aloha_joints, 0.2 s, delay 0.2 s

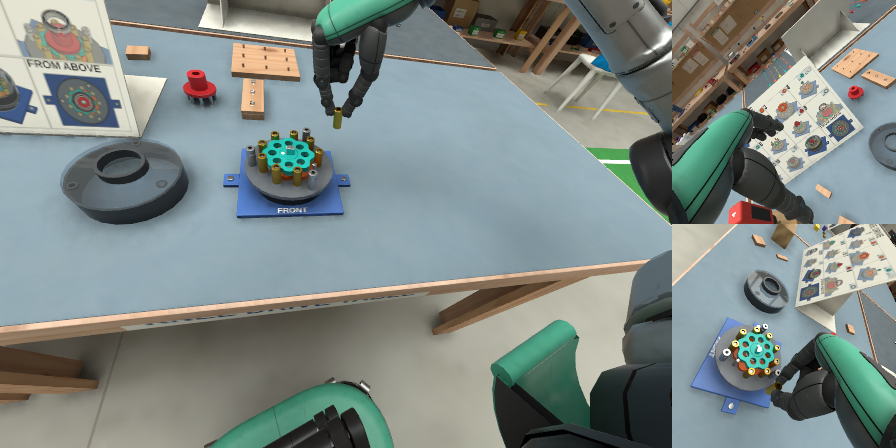R joints 114 69 -69 111 112 -78 -18, 511 -199 914, -2 -2 -100, 45 89 -3, 0, tips 15 35 125, 16 56 126, 6 44 66, -10 42 59, -21 41 54. L joints 136 64 -62 101 95 -92 21, 530 256 1114, 17 -6 -98, -92 34 -18, 96, tips 15 12 123, 21 -106 124, 4 -106 125, -13 -107 122, -28 -104 102. Torso joints 81. Base. Head -26 35. Camera 234 -39 1086, 47 -36 -80, -41 -90 16
[2.376, 1.121, -1.086, 1.763, 1.654, -1.606, 0.368, 1.00, 0.015, 0.012, 0.123, 0.021, -0.106, 0.124, 0.004, -0.106, 0.125, -0.013, -0.107, 0.122, -0.028, -0.104, 0.102, 1.992, 1.208, -1.203, 1.939, 1.947, -1.363, -0.318, 0.00, 0.015, 0.035, 0.125, 0.016, 0.056, 0.126, 0.006, 0.044, 0.066, -0.010, 0.042, 0.059, -0.021, 0.041, 0.054, 0.081, 0.000, 0.000, 0.000, -0.456, 0.611]

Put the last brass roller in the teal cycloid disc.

[2.377, 1.120, -1.086, 1.763, 1.653, -1.606, 0.368, 1.00, 0.015, 0.012, 0.123, 0.021, -0.106, 0.124, 0.004, -0.106, 0.125, -0.013, -0.107, 0.122, -0.028, -0.104, 0.102, 1.956, 1.173, -1.180, 2.062, 2.006, -1.350, -0.347, 0.00, 0.015, 0.044, 0.122, 0.017, 0.046, 0.123, 0.006, 0.045, 0.064, -0.010, 0.042, 0.058, -0.021, 0.041, 0.052, 0.081, 0.000, 0.000, 0.000, -0.456, 0.611]
